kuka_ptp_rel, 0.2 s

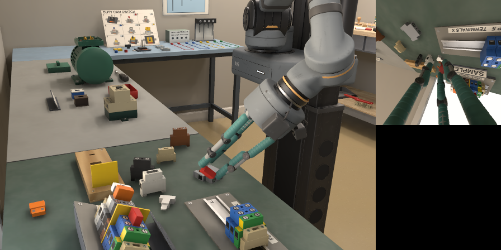R joints -50 -22 51 100 -65 66 56, 435 366 101, 51 -41 -76, -39 68 -63, 33. Torso joints 763. Base. Camera 756 975 437, -37 -86 -35, -92 40 1

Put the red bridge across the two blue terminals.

PTP_REL {A1 0.66, A2 -2.28, A3 -1.29, A4 0.82, A5 -0.59, A6 -2.33, A7 13.12}
GRIP(19.9)
